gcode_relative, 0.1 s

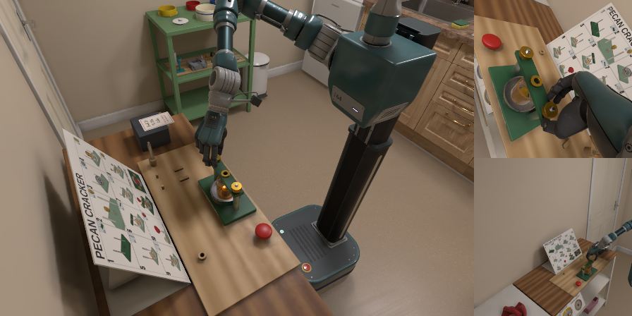R 500 -61 132, 2 0 -100, 72 69 1, 35, tips 15 22 124, 24 72 126, 7 71 125, -10 40 66, -21 39 60. Base. Camera 728 528 746, -32 -64 -70, -90 44 2

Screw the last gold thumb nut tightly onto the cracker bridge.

G91 G1 X0.0 Y0.0 Z0.0 A0.0 B0.0 C0.0 S30.5
M100 (thumb) 0.1 2.9 0.0
M100 (index) 0.0 -3.9 0.0
M100 (middle) 0.0 -3.0 0.0
